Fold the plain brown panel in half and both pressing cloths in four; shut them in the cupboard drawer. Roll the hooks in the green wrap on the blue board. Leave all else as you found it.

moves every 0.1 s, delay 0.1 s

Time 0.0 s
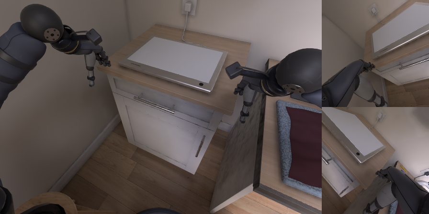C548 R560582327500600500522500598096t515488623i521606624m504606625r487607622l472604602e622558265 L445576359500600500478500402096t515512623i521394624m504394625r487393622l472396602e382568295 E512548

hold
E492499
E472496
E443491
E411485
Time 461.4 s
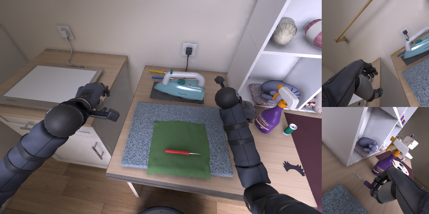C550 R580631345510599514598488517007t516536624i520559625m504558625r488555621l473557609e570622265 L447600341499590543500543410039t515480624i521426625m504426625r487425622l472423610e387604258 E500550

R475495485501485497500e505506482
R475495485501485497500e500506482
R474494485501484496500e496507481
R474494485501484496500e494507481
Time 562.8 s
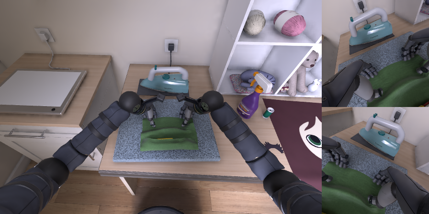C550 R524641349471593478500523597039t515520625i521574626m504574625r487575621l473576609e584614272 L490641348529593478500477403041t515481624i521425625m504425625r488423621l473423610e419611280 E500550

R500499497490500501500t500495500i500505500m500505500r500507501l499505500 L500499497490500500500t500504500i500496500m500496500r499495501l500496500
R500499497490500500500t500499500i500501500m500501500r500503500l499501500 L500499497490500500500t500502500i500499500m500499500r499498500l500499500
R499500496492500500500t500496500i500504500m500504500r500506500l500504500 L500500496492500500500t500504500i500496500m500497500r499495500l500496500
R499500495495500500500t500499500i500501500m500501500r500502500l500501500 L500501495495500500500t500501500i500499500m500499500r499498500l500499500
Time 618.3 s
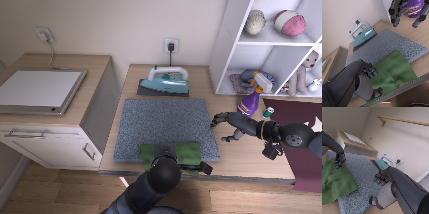C550 R553622321463592513442466574043t514518624i521576625m504576625r487577622l473579610e635561241 L507636300505600500500500400040t515480625i521426625m504426625r487426622l473424609e445630239 E500550

L499494510501499500500r500496500l500496500
L499494510t500505500i500496500m500496500r500495500l500495500
L499494510m500497500l500497500
L499495510t500505500i500496500m500495500r500496500l500496500
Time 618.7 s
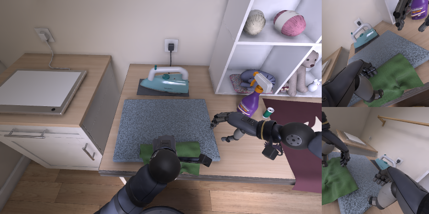C550 R553622321463592514442466574043t514518624i521576625m504576625r487577622l473579610e635561241 L506633305505600501501501400048t515485625i521422625m504422625r487420622l473418609e447629242 E500550

L498495510501499500500t500503500m500497500
L499499510t500505500i500495500m500495500r500495500l500495500
L499504511t500503500r500497500l500497500
L499507511501500500500t500506500i500494500m500494500r500494500l500496499
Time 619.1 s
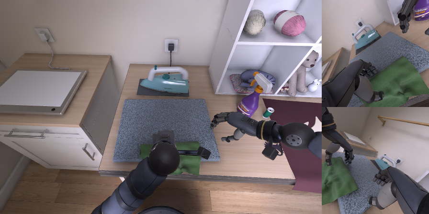C550 R553622321463592514442466574043t514518624i521576625m504576625r487577622l473579610e635561241 L506633310505600502502501400059t515490625i521416625m504416625r487415622l472412609e448629245 E500550

L499507511t500503500i500497500m500497500r500497500
L499506511501499500500t500506500i500494500m500494500r500494499l500496499
L499506511i500496500m500496500l500499500
L499509506501500500500t501505500i500496500m500496500r500496500l500497499
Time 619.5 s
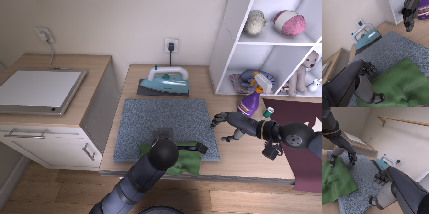C550 R553622321463592514442466574043t514518624i521576625m504576625r487577622l473579610e635561241 L506635314505600503503503400070t514495625i521411625m504411625r487410622l472408608e448629246 E500550

L500512500i500497500m500497500r500497500l500497499
L500513497
L499512498t500501500l500498499
L499508499
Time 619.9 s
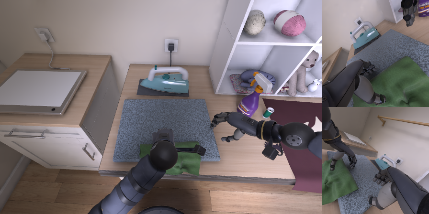C550 R553622321463592514442466574043t514518624i521576625m504576625r487577622l473579610e635561241 L506640314505600504502503400077t515499625i521407625m504407625r487406621l472405607e446629245 E500550

hold
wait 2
L500500501i500501500r500504500l499501500
Lt500495500i500503500m500502500r500506500l499503501
L501501502499500500500t500498500m500503500r500503500l499503501
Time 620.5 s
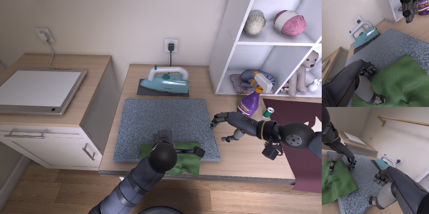C550 R553622321463592514442466574043t514518624i521576625m504576625r487577622l473579610e635561241 L505642314505600504502503400077t515499625i521407625m504407625r487407621l473409608e445629244 E500550

Lt500493500i500509500m500509500r500505500l500503500
L500501501t500496500i500505500m500505500r500505500l500501499
L500501501499500500500t500493500i500505500m500505500r500505500l499499499
L500501502t500497500i500505500m500505500r500505500l499497498
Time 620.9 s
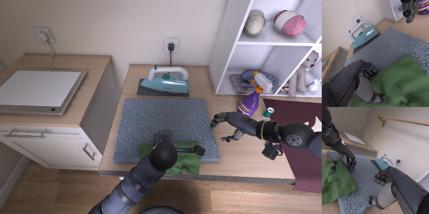C550 R553622321463592514442466574043t514518624i521576625m504576625r487577622l473579610e635561241 L506642315505600503502503400064t515493625i521415625m504414625r487414621l474417611e446629244 E500550

L500500502t500497500r500505500l499501498
L500499502t500497500i500505500m500505500r500505500l499494498e498499504
L500499502t500496500i500505500m500505500r500505500l499492498e498499504
L500500502t500496500i500505500m500505500r500504500e499500503
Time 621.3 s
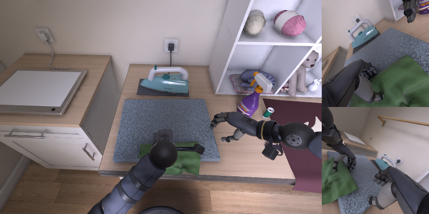C550 R553622321463592514442466574043t514518624i521576625m504576625r487577622l473579610e635561241 L506642316505600502502502400055t515489625i521420625m504419625r487420621l473417610e446629246 E500550

L500500502t500496500i500505500m500505500r500505500
L500499502499500500500t500496500m500504500
L500499502498500500500t500496500i500504500m500505500r500504500
L500499503497500500500t500496500
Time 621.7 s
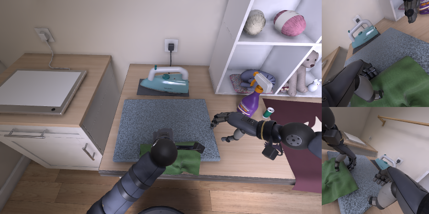C550 R553622321463592513442466574043t514518624i521576625m504576625r487577622l473579610e635561241 L506642317505600501502501400044t515485625i521426625m504425625r487426621l472409609e446629247 E500550

L500500503497500500500t500495500
hold
Lt500496499i500502500m500501500r500506500
Lt500491498i500506499m500503499r500507500
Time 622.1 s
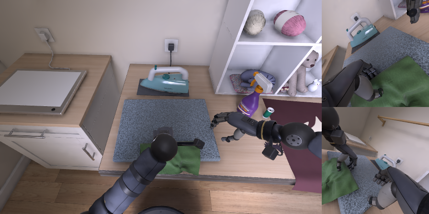C550 R553622321463592514442466574043t514518624i521576625m504576625r487577622l473579610e635561241 L506642317505600498502498400038t515481625i521429625m504429625r487428621l472409609e447628248 E500550

Lt501485497i500509498m500505499l500501500
L500500500t501486497
Lt500492499i500505499m500503500r500502500
Lt500498500i500503500r500503500l500501500
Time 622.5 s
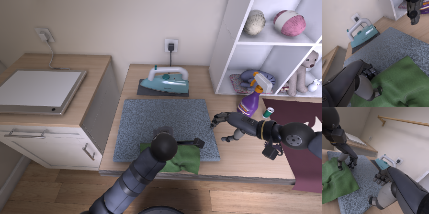C550 R553622321463592514442466574043t514518624i521576625m504576625r487577622l473579610e635561241 L506641318505600498502498400028t516474623i521432625m504431625r487434622l472410609e448628249 E500550

Ll500502501
hold
Lt500499500l500501500
Lt500498500m500503499l500499500
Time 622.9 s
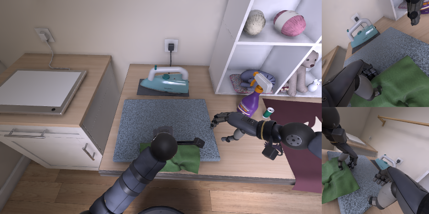C550 R553622321463592514442466574043t514518624i521576625m504576625r487577622l473579610e635561241 L506641318505600498502498400028t516474623i521432625m504431625r487435622l472411609e448628249 E500550

Lt500496500i499504499r500503500
Ll500499500
hold
Ll501500500
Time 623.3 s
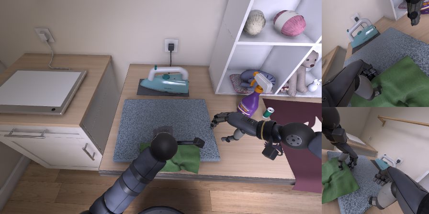C550 R553622321463592514442466574043t514518624i521576625m504576625r487577622l473579610e635561241 L506641318505600498502498400027t516474624i521433625m504432625r487435623l472411609e448628249 E500550

Li500504499r500503499l501499500
hold
hold
L500501499
L500498500
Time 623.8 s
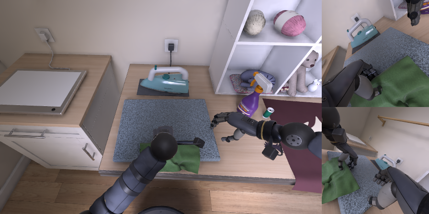C550 R553622321463592514442466574043t514518624i521576625m504576625r487577622l473579610e635561241 L506641318505600498502498400027t516475624i521433625m504432625r487436622l473411609e448628249 E500550

L500495501m500502500e499499505
L500493501t500496499i500503500m500502500r500502500e496498509
L500492501t500496499i500502500m500502500r500502500e495497511
L500492502t500495499i500503500m500503500r500502500e496497511
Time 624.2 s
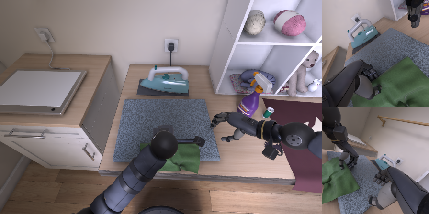C550 R553622321463592514442466574043t514518624i521576625m504576625r487577622l473579610e635561241 L506639318505600498502498400020t516471623i521437624m504435625r487438622l473412609e447628251 E500550

Lt500495499i500503500r500502500e497499507
Lt500495499i500504499m500503499r500502500
Lt499504502i500499501m500501501r500498500l500501500
Lt499504502m500500501r500502500l500509500
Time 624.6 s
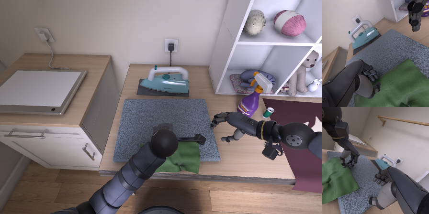C550 R553622321463592513442466574043t514518624i521576625m504576625r487577622l473579610e635561241 L506637318505600498502498400010t516464622i521441624m504438624r487440622l473412609e446627254 E500550

Lt500497500i500502500m500501500l500517500
Lt500501500i501500500m500501500r500501500l500501499
Lt500495499i500503499m500503499r500503500l500503499
Lt499507501i500492501m500494500r500491500l500506499
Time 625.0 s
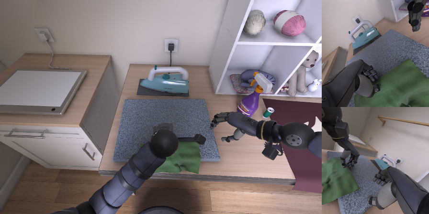C550 R553622321463592514442466574043t514518624i521576625m504576625r487577622l473579610e635561241 L506637318505600498502498400011t516466623i521441625m504439625r487442622l472424610e446627254 E500550

L499500501499500500500t500509501i500490501m500491500l500506500
L498500502497500500500t500507501i500494501m500494501l500505500
L497501503497501500500t500511500i500490500m500490500r500489500l500494500
L497501503497501500500t500504500i500497500m500497500r500495500l500498500
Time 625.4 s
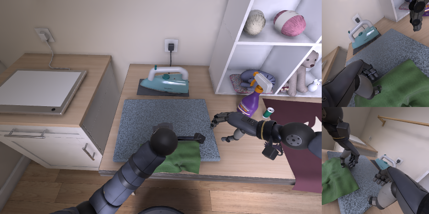C550 R553622321463592514442466574043t514518624i521576625m504576625r487577622l473579610e635561241 L506637319505600496502496400026t515473624i521432626m504432625r487433622l472428610e447627255 E500550

L497502502498500500500t500511500i500490500m500490500r500489500l500490500
L498503501498500500500t500503500i500497500m500498500r500497500l500498500
L498504501t500510500i500490500m500490500r500490500l500491499
L498503501499500500500t500502500i500498500m500498500r500498500l500498499
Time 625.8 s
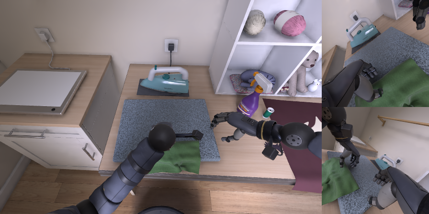C550 R553622321463592514442466574043t514518624i521576625m504576625r487577622l473579610e635561241 L505638320505600492502492400044t515482624i521424626m504424625r487423622l472421610e446627255 E500550

L499502504t500508500i500492500m500492500r500492499l500492500
L499501507t500503500i500498500m500498500r500498499l500497500
L500500509t500506500i500495500m500495500r500495500l501495500
L500500509t500503500
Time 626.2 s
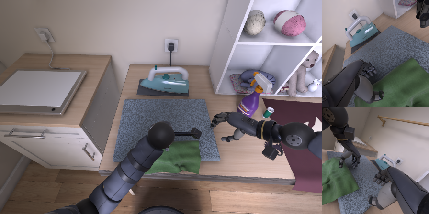C550 R553622321463592514442466574043t514518624i521576625m504576625r487577622l473579610e635561241 L504639322505599491502491400057t515489624i521417626m504417625r487416621l472414609e447626257 E500550

L501500509t500503500i500497500m501497500r500497500
L500500508t500502500i500497500m501497500r500498500l500499500
L500500508m500498500
L500500508r500499500
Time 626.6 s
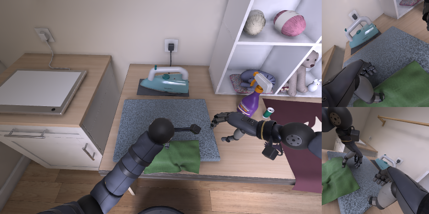C550 R553622321463592514442466574043t514518624i521576625m504576625r487577622l473579610e635561241 L504639325505599491502491400064t515493624i521414626m504414625r487413622l473411609e447626259 E500550

L500499505
hold
L500500500
hold
Lt500498500i500502500m500502500r500502500l500502500
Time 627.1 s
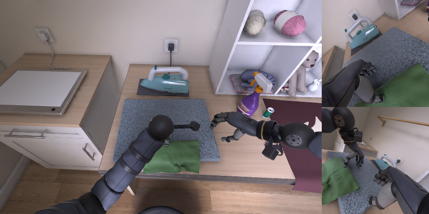C550 R553622321463592514442466574043t514518624i521576625m504576625r487577622l473579610e635561241 L504639327505600491502491400066t515493624i521413626m504413625r487412622l472410609e448625260 E500550

L502500497498500500500t500496500i500501500m500501500r500505500l500505500e498499503
L503499493497500500500t500497500m500503500r500503500l500501500e497498506
L503499492497500500500i500503500m500503500l500501500e497498506
L503499492497500500500t500496500i500501500m500502500r500503500l500503500e498499505
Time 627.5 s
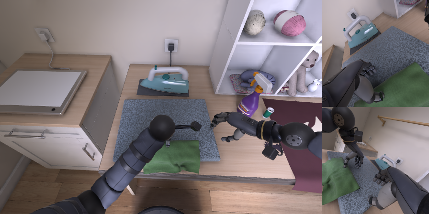C550 R553622321463592514442466574043t514518624i521576625m504576625r487577622l473579610e635561241 L505639325505599489502489401061t515490624i521414626m504415625r487416622l472413609e447625261 E500550

L503502491496500500500t500497500i500501500m500503500l500503500e500499502
L504505491496500500500t500496500i500503500m500505500r500505500l500504500
L504506491496500500500t500497500m500505500
L504505491497500500500i500504500
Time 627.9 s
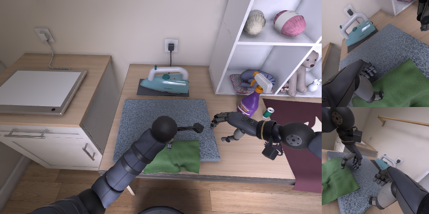C550 R553622321463592514442466574043t514518624i521576625m504576625r487577622l473579610e635561241 L507640321505599484502483401054t515487624i521417626m504420625r487420622l473418609e447625262 E500550

L503503497498500499500i500504500e501500502
L502502504498500499500t500496500i500502500m500502500e498497509
L500501508t500499500i500502500m500501500e496495512
L500500508499500500500m500499500e496495512
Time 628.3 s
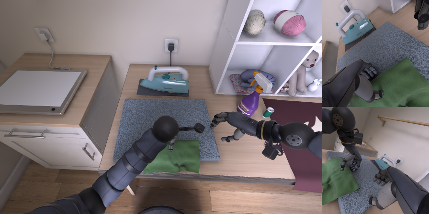C550 R553622321463592513442466574043t514518624i521576625m504576625r487577622l473579610e635561241 L508641321506598480502480402047t515484624i521421626m504422625r487421622l473419609e447624263 E500550

L500500508499500500500m500499500
L500500508499500500500t500501500
L500500508499500500500
L500501507499500500500
